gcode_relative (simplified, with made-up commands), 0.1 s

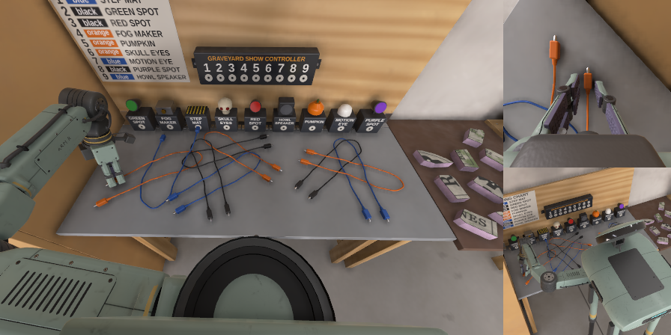R 570 450 25, -19 19 -96, 73 68 -1, 26. Base. Head 1 53. Camera 230 2 539, 60 1 -80, 2 -100 0

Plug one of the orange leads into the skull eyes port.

G91 G1 X0.0 Y0.0 Z0.0 A0.0 B0.0 C0.0 S0.3
